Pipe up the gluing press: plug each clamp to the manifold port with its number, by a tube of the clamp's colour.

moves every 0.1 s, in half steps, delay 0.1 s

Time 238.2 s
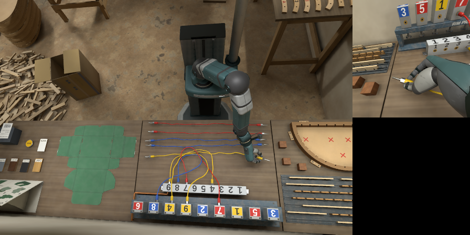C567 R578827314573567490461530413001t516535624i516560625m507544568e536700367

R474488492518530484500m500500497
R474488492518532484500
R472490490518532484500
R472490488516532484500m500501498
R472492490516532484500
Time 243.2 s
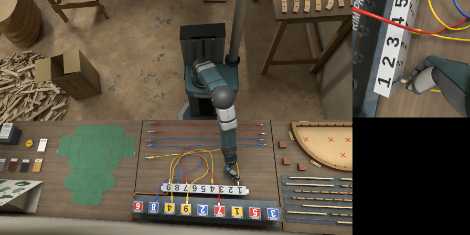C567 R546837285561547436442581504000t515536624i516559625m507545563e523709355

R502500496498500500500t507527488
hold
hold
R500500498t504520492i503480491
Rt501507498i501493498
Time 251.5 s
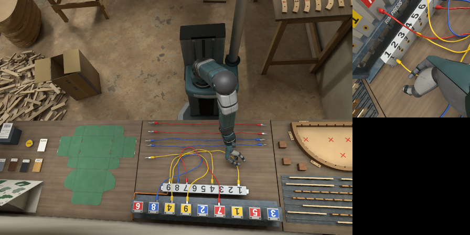C567 R553824310577546455436564457012t515528624i515566625m507544574e526697366

R530494528486466520500
R530496528486468518500
R532494528486468518500
R532494528486468518500
R530494530486468518500
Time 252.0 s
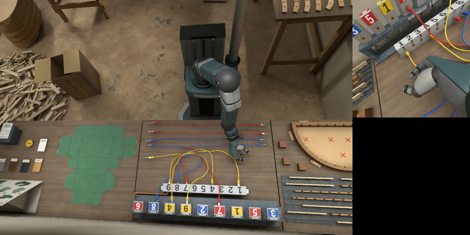C567 R560823318579555472443547433012t515528624i515566625m507544574e529696368

R530494530484468518500
R530494530484468518500
R532496530484468518500
R532500530484468518500
R534502530484468518500
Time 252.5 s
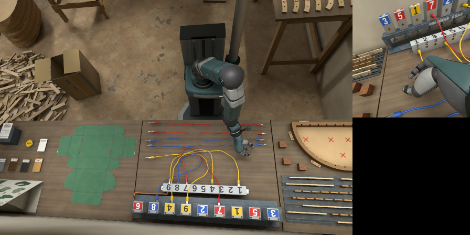C567 R567822326575565485459528413012t515528624i515566625m507544574e533695371

R532506530484468518500
R532510532482468516500
R532518530484470516500
R530526528486474514500
R526536526490478510500
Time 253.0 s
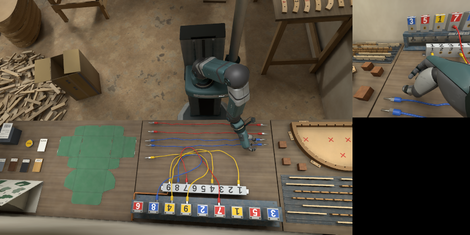C567 R575825334567574495482509402012t515528624i515566625m507544574e539699371

R522542522492484506500
R516538516494488504500
R510530512496492502500
R506516506
hold
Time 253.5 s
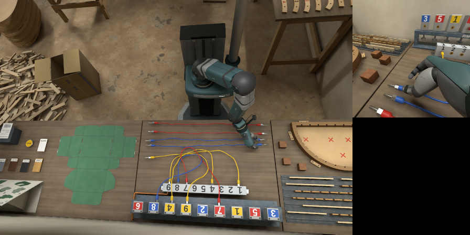C567 R579834338563577498493503400012t515528624i515566625m507544574e546707368

R500500500500500500500
hold
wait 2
R510504500500496504500
R518512500500492506500
R524520500500490508500
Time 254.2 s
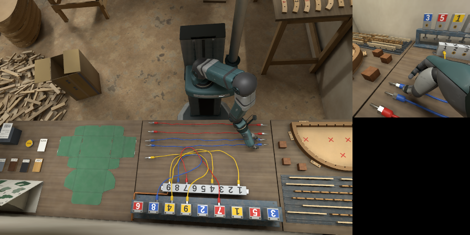C567 R581836339562579499496502400012t515528624i515566625m507544574e547708368

R522526498500490508500
R516528498
R508528500500496502500
R502526502
R500520500
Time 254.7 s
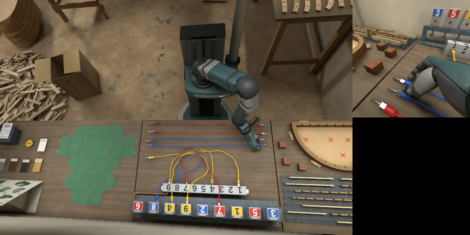C567 R584843338558581502501502400012t515528624i515566625m507544574e550713366

hold
Rt500507499i500495499
R500510500502500502500t501517495i502486496m500500497
Rt502526491i503477492
Rt501520493m500500497
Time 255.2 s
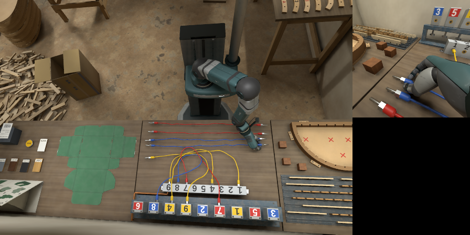C567 R584843338558581502501502400001t517536622i517560623m507544572e550714366

Rt500510497i501489497m500500497
Rt499504499i500495499m500500497
R498510504m500500497
R498518504t500511496i501488496m500500497
R498526504t501513495i502487495m500500497
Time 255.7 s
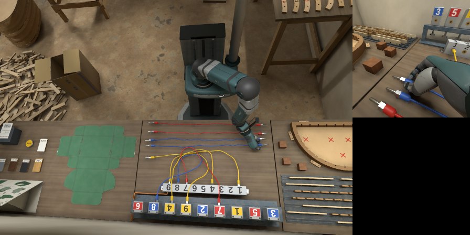C567 R584843338559581502501501400001t517536623i516560624m507544567e551714366

R498528504t500515495i502485495m500500497
Rm500500497
R500526504
hold
Rt499515495m500501499
R500522504
R498508502508504500500
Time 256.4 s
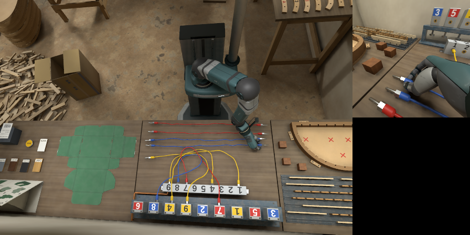C567 R584843338559581501501501400001t518536623i517560623m507545563e551715365

R494490498512510498500
R486464492514516494500
R480440488516522490500t501512496i502488496
R476438484518526488500t501506498i501494498
R474448482520530488500t500504499i500496499
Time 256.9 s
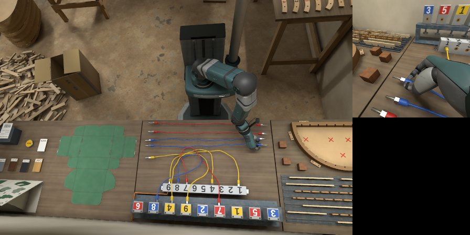C567 R581834336564576502486514402001t516536623i517560624m507545563e544704369

R472462478520530488500
R468472478520532488500t500506499i500494499
R468480478518532486500t501506498
R468486478518532486500
R468488478518532488500t501507498i501492498
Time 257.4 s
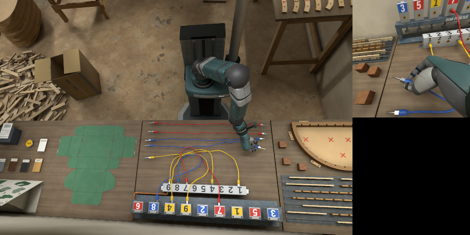C567 R574826330573568495463533413002t516536623i516561625m507545563e537696372

R466488478518532488500
R466488478516532488500
R466490478516532486500
R466490476516534486500
R464492476516534488500
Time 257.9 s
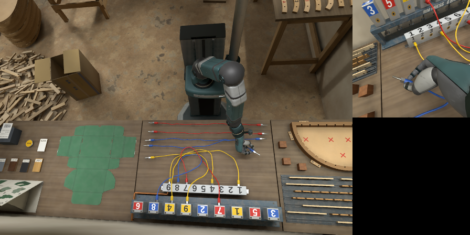C567 R566823324577561483445550433001t516536623i516560625m507545563e531693373

R462492476514534488500
R460494474514534488500
R460496474514534488500
R458500472514534488500
R454502470512534488500
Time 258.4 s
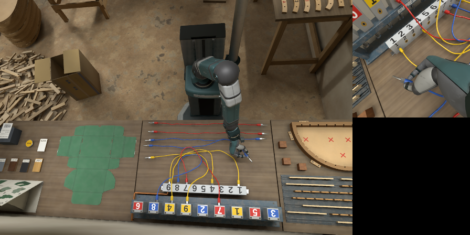C567 R556822317576556467435564459001t516536623i516560625m507545563e526691372

R452506466512534490500
R448510462512536490500i501492497
R444516460510536490500t501508498i502491497
R442520460510536490500t501510497i502489496
R442522456508534490500t501513496i502487496
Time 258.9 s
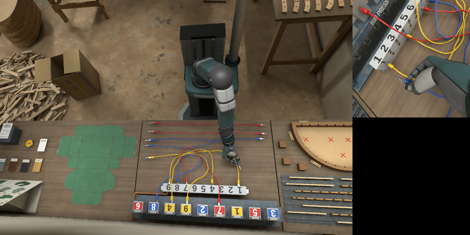C567 R543825307568553449433573486001t516536624i516560625m507545563e520694368

R448530454508530492500t501515495i502485495
R456538452506524494500t502516494i503483494
R470544458504516496500t502518493i504481492
R482540464502510498500t501515495i502484494
R492532474t501513496i501486495
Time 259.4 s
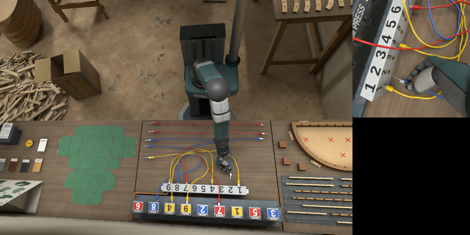C567 R534834296560552440436577503000t517537623i517558625m507545563e517703358

R496522484t501507498i500493497
R498512492t501506498i501494498
hold
hold
R498500502t500507498i501492498
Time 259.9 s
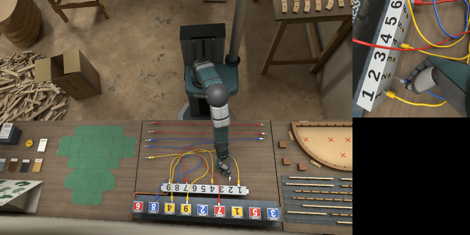C567 R534837294560552439436577503000t517537624i516559625m507545563e517706356

hold
hold
hold
R502500496
R504500490
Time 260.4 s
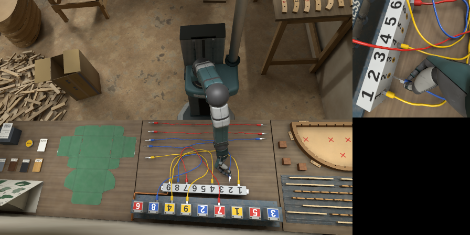C567 R534837293560552439436577503000t516536624i516559625m507545563e517706356

R502500488t501508498i501492497
R500500488
R498500490500502500500
R496500492
R498498492
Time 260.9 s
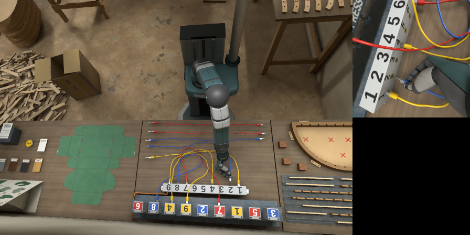C567 R534837291560552439436577503000t516537624i516558625m507545563e517706355

R502496494
R500498492
R494500490
R494502490500502500500
R496500492
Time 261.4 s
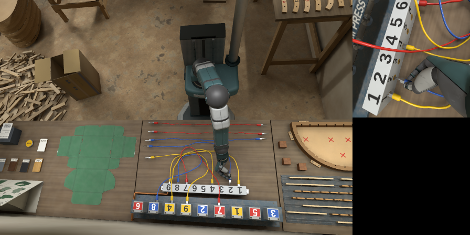C567 R533837289559552439436577504000t516537624i516558625m507545563e517707355

hold
R500500496t502510497i501491497
Rt503512496i502489496
Rt503514495i502487495
Rt504515494i503485494
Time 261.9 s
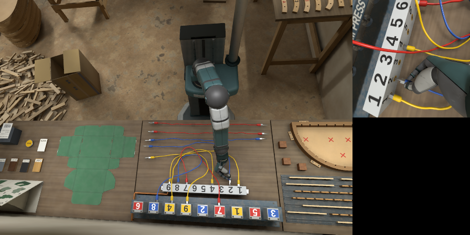C567 R533837288559552439436577504000t515537624i516558625m507545563e517707355

Rt504517494i503483494
Rt504519493i503482493
hold
Rt503514495i503486495
R500500498t501505499i501495499
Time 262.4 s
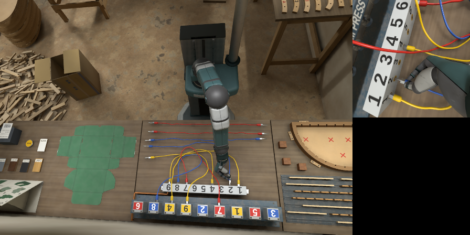C567 R533837288559552439436577504000t516538624i516558625m507545563e517707355

R500500500t500499500i500501500
Rt500497500i499503500
Rt500495500i499505500
Rt500491500i499507500m500499505
Rm500499504
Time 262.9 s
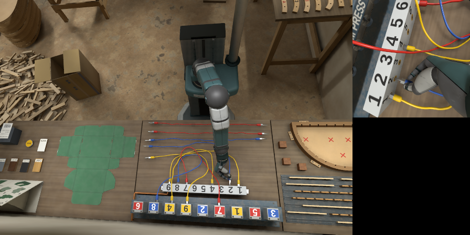C567 R533837288559552438436577504007t515532624i515564625m507544564e517707355

R502504502t500495500i500502500m499499508
R504508504500498500500
Rm500501504
Rm500500502
Rm500500502
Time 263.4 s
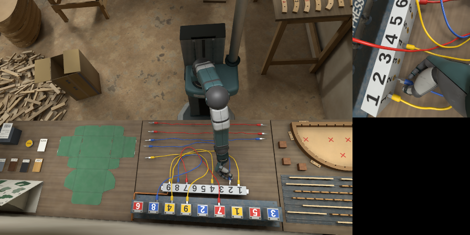C567 R534838289559552439436577503012t515527624i516566625m506543573e517708354

Rm500500502
Rm500500502
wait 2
R502502500t500504500i500496500
R502504500
Rt500504500i500496500
Rt500504500i500495500
hold
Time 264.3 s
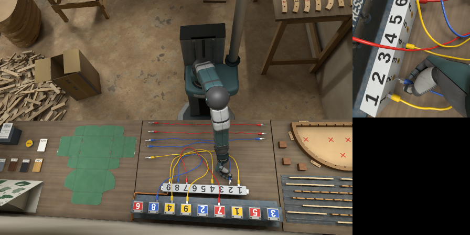C567 R534839289560552439436577503006t515531624i516562625m506543574e517708354

Rt500504500i501495500
Rt500499500i500499500
Rt501510497i502489496m500500499
R500498500t502520492i503480491m500500497
R500496500t503528488i505474487
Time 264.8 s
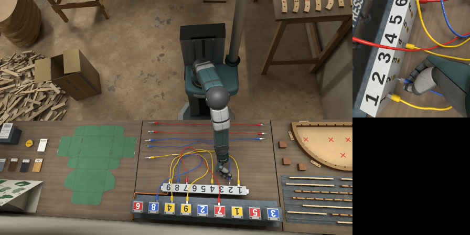C567 R534839289560552439436577503002t515533624i516557625m506543574e517708354

R498494500i505476488m500500497
R496492500i505475488m500500497
R498494496m500500497
R500496492m500500497
R500498488
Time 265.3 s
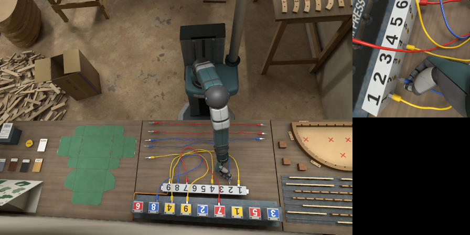C567 R534837288559553439436577504001t516535624i516557625m507544569e517707355

R500496484m500500497
R500496484
R500498482
R500498482498502500500m500500497
R498498486
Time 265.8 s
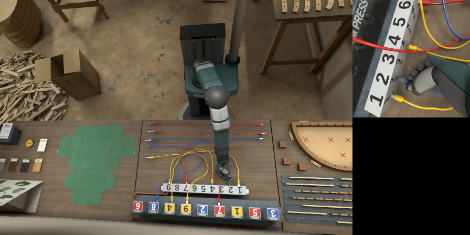C567 R534837286559553439436577504000t515535623i516557625m507544566e517708354

R500496488
Rm500501499
R500498494
R500498496
R500500496498500500500
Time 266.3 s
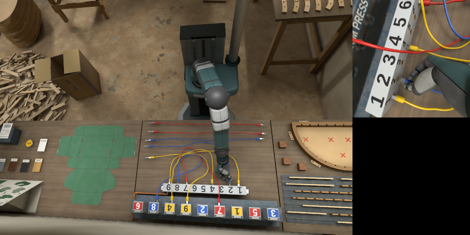C567 R534837286559553439436577504001t515535623i516557625m507545563e517708354

hold
R500498496
hold
Rt503519493i504480492
R500500498t501507498i501493498
R500500498500500500500t500499500i498501500
Rt500497500i494503499
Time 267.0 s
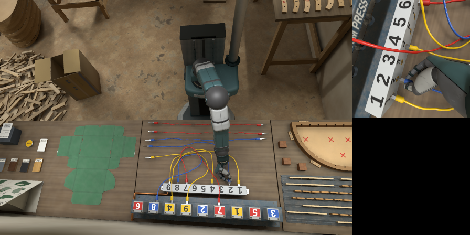C567 R534837286559553439436577504002t515534624i520558626m507545563e517708354

R500500502t501496500i499504500
R500500506496504496500i499503500
R502500512494508494500t500498500i499502500m500500501
R502502518490512490500i499502500m500499505
R504502520488512488500m500499504
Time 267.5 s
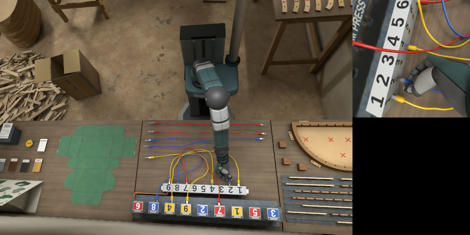C567 R534837287558549435438579504008t515530624i516562625m507545563e517708354

R504504520488512488500m500499507
R504502518490510490500t500499501m500500504
R502502514494508492500m499501504
R502500510496506494500m499500502
Rm500500502
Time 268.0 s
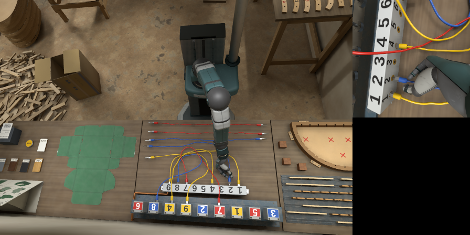C567 R534838291556538426446584503010t515529625i515564625m506544571e519709354

R500500502498502498500m500500502
Rm500500502
R500500502500500500500m500500502
hold
R500500500
hold
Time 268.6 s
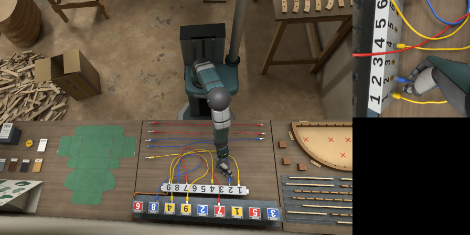C567 R534837292555537425447585503010t515529625i516564625m506543574e519709354

hold
Rt500506500i500495500
hold
Rt500506500i500495500
Rt500506500i501494500
Rt500505500i501495500
R500500498t500506500i501494500
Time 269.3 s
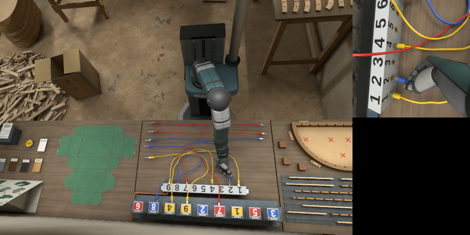C567 R534838292555537425447585503000t515537625i516557626m506543574e519709354

Rt500506500i501494500
Rt500507500i501493499
Rt501508499i501491498
R500500498t501509497i501490497
Rt502521493i503478492m500500497
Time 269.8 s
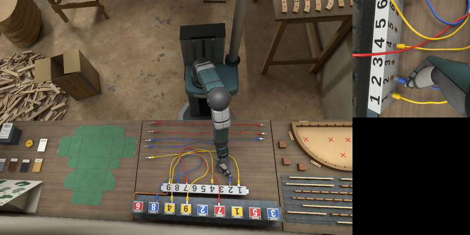C567 R534838292555537425447585503000t514540626i516555627m506544574e519709354

Rt504530488i506470486
R500500494t503533486i505468484m500500497
R500498488m500500497
R502496482m500500497
R502494476m500500497
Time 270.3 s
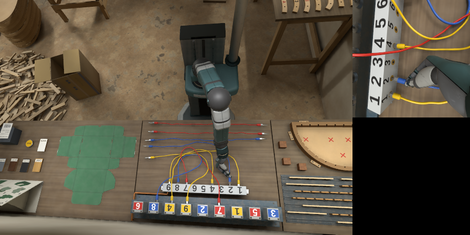C567 R534838291555538426447585503000t515542625i517552626m506544570e519710353

R502494468m500500497
R500496464i506470485m500500497
R500496460496502498500m500500497
R502494462m500500497
R504492470
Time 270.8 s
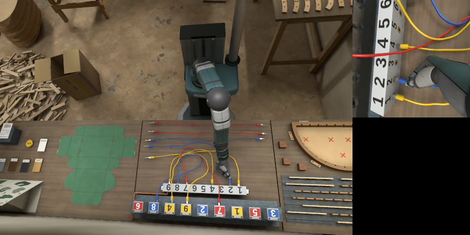C567 R534838288555538425447585504000t514543625i516553626m506544565e518710353

R504492470m500501498
R504496470
hold
R504494472
R504496478
R504498486
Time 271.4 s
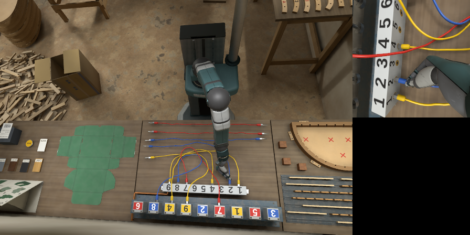C567 R534838288555538426447585504000t514543625i516553626m506545563e518710353

R502500492
R502500496
R502500496
hold
hold
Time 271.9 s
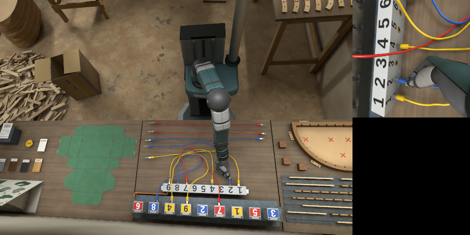C567 R534838289555537425447585503000t514543625i516553626m506545563e518710353

Rt504529487i506471485
Rt503519492i504480491m500500502
Rt501500498i500498498m500499507
Rt501487499i499511499m500499507
Rt501485499i499513499m500500506
Rt500485499i499513499m500501504
Rt500492500i499507500m500500502
